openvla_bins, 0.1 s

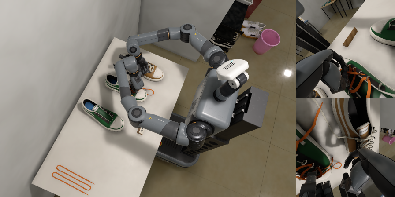R -32 -138 1480, 22 97 13, 32 -20 92, 4, tips 17 32 107, 25 60 109, 6 44 75, -13 40 67. L -95 -67 1479, -26 24 94, -63 -77 3, 0, tips 17 -39 107, 24 -49 108, 6 -45 64, -14 -43 56. Base. Camera 1452, 11 -34 -93

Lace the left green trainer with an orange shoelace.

128 128 128 128 128 128 10 128 128 128 128 128 128 128 128 128 128 128 128 126 127 128 130 125 114 0 128 128 128 128 128 128 128 128 128 128 128 128 128 128 128
